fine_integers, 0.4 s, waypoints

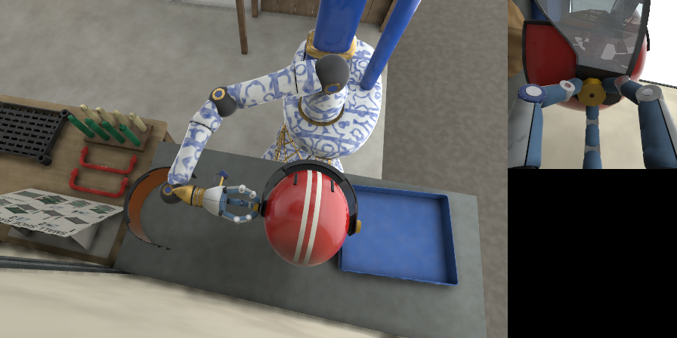R 474 -153 206, -1 100 0, 30 0 95, 27, tips 0 -22 145, 19 11 145, -18 11 145. Base. Camera 664 -81 1012, -35 -11 -93, -20 98 -4
47412,-15295,20576,-3094,-20510,-20514,2721,0,-2203,14504,1891,1062,14483,-1827,1057,14486,0,0,0

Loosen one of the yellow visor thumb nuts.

47271,-15474,20592,7794,-24517,-24668,1255,0,432,12984,-1068,-1027,12177,1311,-736,12181,13,-9,0
